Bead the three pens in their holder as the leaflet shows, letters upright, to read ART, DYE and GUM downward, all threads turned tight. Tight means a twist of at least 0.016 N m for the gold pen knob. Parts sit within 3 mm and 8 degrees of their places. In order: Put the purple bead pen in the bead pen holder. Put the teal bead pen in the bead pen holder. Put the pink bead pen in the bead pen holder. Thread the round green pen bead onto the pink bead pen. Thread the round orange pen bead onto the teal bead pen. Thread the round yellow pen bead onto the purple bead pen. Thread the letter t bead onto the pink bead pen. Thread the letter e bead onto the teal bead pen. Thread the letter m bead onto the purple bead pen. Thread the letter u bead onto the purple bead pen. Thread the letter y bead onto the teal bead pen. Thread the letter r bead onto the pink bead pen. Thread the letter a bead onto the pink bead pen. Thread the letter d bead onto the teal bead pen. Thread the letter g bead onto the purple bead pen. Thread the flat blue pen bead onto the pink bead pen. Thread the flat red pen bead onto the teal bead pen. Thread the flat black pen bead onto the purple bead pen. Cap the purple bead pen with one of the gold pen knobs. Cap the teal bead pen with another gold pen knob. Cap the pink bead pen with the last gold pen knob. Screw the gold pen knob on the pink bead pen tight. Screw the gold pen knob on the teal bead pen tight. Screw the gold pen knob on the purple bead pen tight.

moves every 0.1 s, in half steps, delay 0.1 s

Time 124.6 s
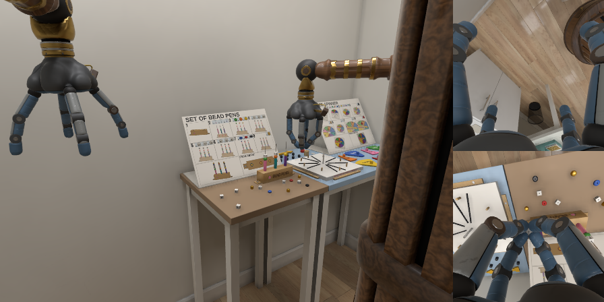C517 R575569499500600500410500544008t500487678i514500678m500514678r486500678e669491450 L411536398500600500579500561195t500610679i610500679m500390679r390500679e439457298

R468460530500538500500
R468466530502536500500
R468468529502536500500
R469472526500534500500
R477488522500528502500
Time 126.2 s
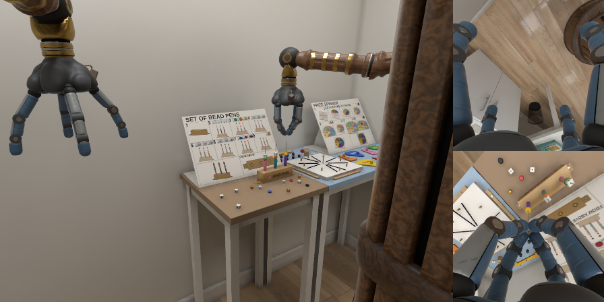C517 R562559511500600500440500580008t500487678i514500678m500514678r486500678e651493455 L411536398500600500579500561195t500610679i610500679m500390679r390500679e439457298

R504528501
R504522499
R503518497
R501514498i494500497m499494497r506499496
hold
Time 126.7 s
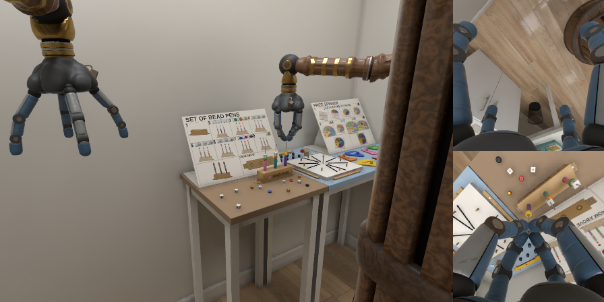C517 R563565511500600500439500580008t500487678i514500678m500514678r486500678e651494455 L411536398500600500579500561195t500610679i610500679m500390679r390500679e439457298

hold
hold
R503514497
R503530497
R502534500
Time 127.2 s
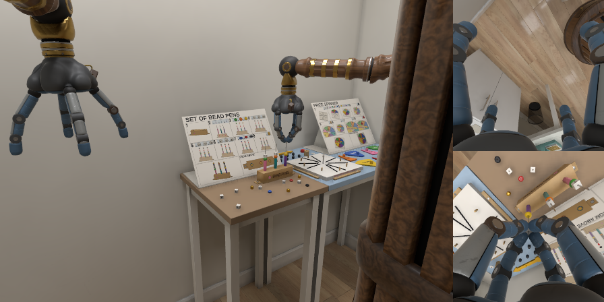C517 R563568511500600500439500580008t500487678i514500678m500514678r486500678e651494454 L411536398500600500579500561195t500610679i610500679m500390679r390500679e439456298

R502530500i496500498m500496498r505499498
R502518500t500501499i499500499m500499499r502500499
Rt500499500i501500500m500501500r499500500
R504498499t500498500i501500500m500501500r499500500
Rt500498500i502500500m500502500r498500500
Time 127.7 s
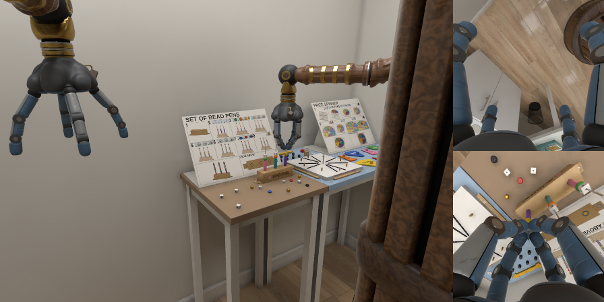C517 R562574511500600500440500580010t500486678i515500678m500515678r485500678e649495453 L411536398500600500579500561195t500610679i610500679m500390679r390500679e439456298

hold
hold
Rt500498500
Ri501500500r499500500
hold
Ri501500501m500501501r499500501
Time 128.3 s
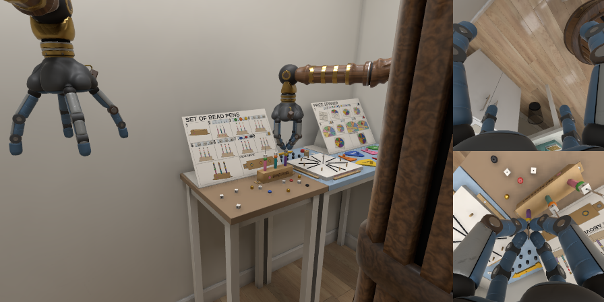C517 R563574511500600500440500580015t500483678i517500678m500517678r483500678e650495453 L411536398500600500579500561195t500610679i610500679m500390679r390500679e439457298

R501494498t500498501i503500501m500503501r497500501
R501468498e503492514
R501440498e506488517
R490426486t500499500e500490516
R473428467e489494513
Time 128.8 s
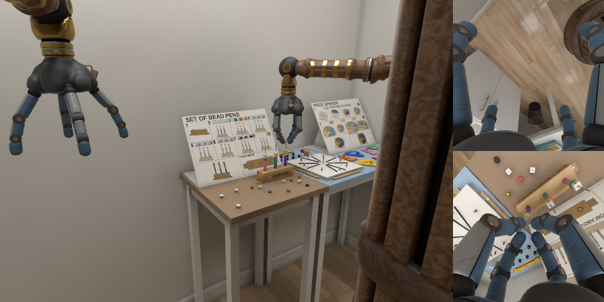C517 R562565510500600500440500580019t500481679i520500679m500520679r480500679e651494454 L411536398500600500579500561195t500610679i610500679m500390679r390500679e439456298

R451456444e472502505
R435488427e458510496
R429506419e451514492
R429510421e450512490
R429516423e448512488
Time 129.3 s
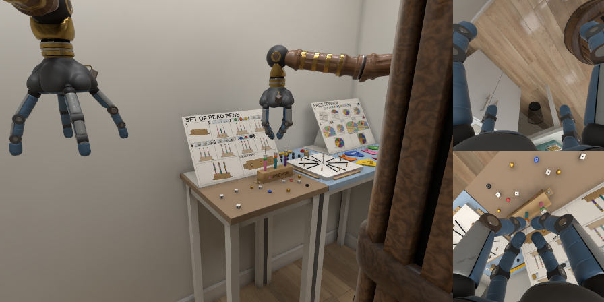C517 R546559493500600500440500580020t500480679i520500679m500520679r480500679e644496454 L411536398500600500579500561195t500610679i610500679m500390679r390500679e439457298

R435528427e450510488
R451554442
R467580459
R485594479
R496598493e485508487
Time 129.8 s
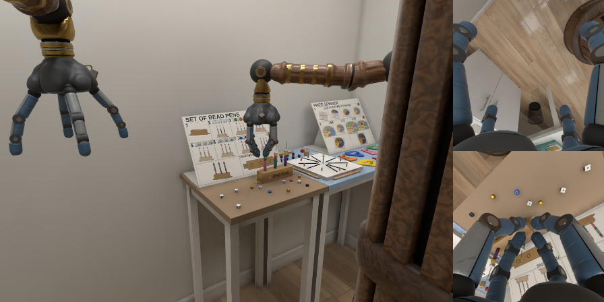C517 R531573478501600499440501580020t500480679i520500679m500520679r480500679e632499449 L411536398500600500579500561195t500610679i610500679m500390679r390500679e439456298

R504582499e488504495
R504560501502498501500
R504532501
R504510499500500502500
R504498499
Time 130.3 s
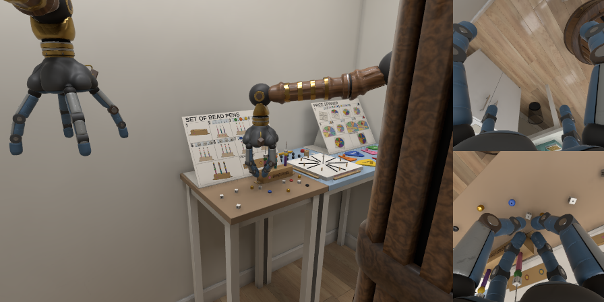C517 R531590478501600500439500579020t500480679i520500679m500520679r480500679e629500446 L411536398500600500579500561195t500610679i610500679m500390679r390500679e439457298

hold
R504502499
R502518500
R502534500
R504542499
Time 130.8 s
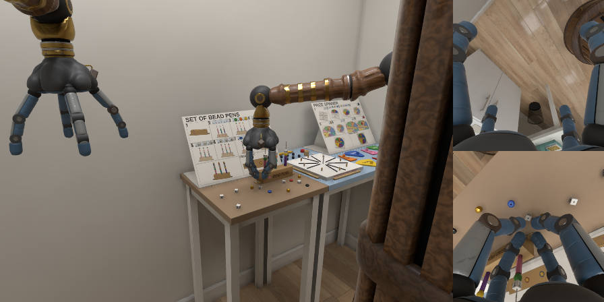C517 R531593478500600500439500579020t500480679i520500679m500520679r480500679e629501446 L411536398500600500579500561195t500610679i610500679m500390679r390500679e439457298

R504540499
R504532499
R504522499
R502518500
R502516500
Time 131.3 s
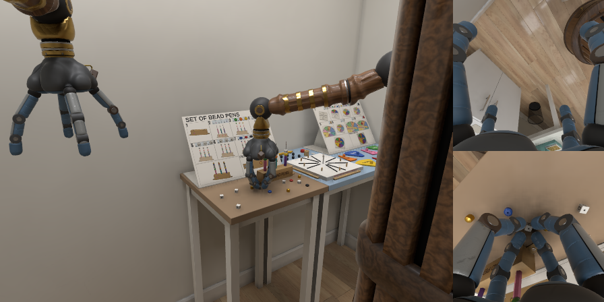C517 R531602478500600500439500579020t500480679i520500679m500520679r480500679e626501445 L411536398500600500579500561195t500610679i610500679m500390679r390500679e439457298

R502510500
hold
Rt500503500i497501500m500497500r503501500
Rt500505500i495501500m500495500r505501500
Rt500505500
Rt500505500i495500500m500495500r505500500
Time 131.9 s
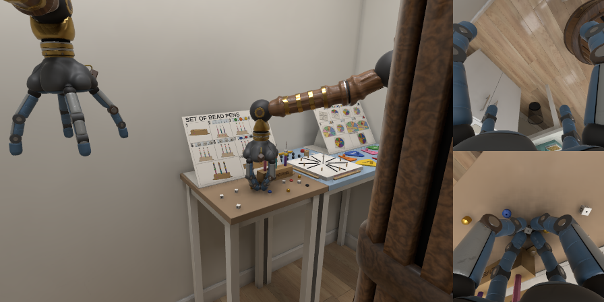C517 R531604478500600500439500579015t500483679i518500679m500518679r482500679e625501445 L411536398500600500579500561195t500610679i610500679m500390679r390500679e439457298

Rt500505500i495500500m500495500r505500500
Rt500501500i499500500m500499500r501500500
Rt500503497i495500496m500495496r505500496
Rt500505496i492500494m500492494r508500494
Ri492500495m500492495r508500495
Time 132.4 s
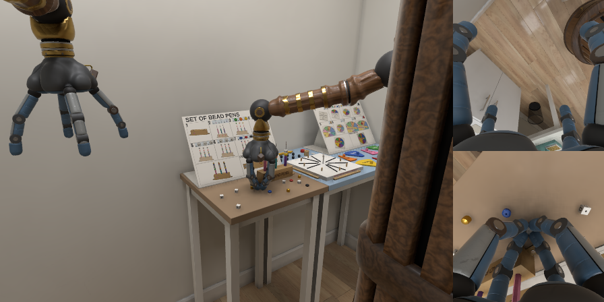C517 R531604478500600500439500579009t500486679i514500679m500515679r486500679e625501445 L411536398500600500579500561195t500610679i610500679m500390679r390500679e439457298

Rr507500497
Rm500493497
hold
hold
R503474497e506496509
